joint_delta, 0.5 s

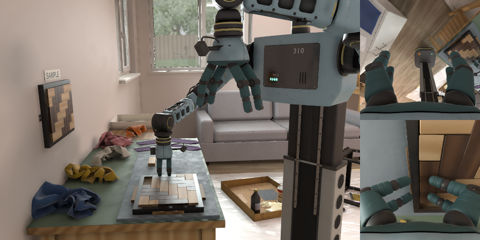R joints -13 55 -9 106 50 -80 -32, 353 -384 31, 0 0 -100, 64 77 0, 28, tips 19 -22 109, 19 22 109, -19 22 109, -19 -22 109. L joints 103 20 -87 64 -82 102 -44, 560 109 396, 0 0 -100, 0 -100 0, 112, tips 19 66 131, 19 -66 131, -19 -66 131, -19 66 131. Torso joints 818. Camera 1074 537 491, -65 -74 -20, -75 66 -2

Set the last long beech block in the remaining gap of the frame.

R355505695511541488664501t500501500i500500500m500500500r500500500 L500500500501500500500500
